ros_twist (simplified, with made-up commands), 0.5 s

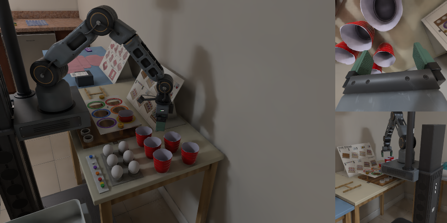R 463 -238 125, -4 3 -100, 49 87 0, 94. Base. Camera 17 -1050 705, 44 75 -49, 88 -48 6

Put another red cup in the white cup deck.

twist: {linear: {x: 0.057, y: -0.109, z: -0.034}, angular: {x: -0.03, y: -0.07, z: 0.01}}
gripper: {position: 0.094}
cmd_vel: {linear: {x: 0.000, y: 0.000}, angular: {z: 0.000}}
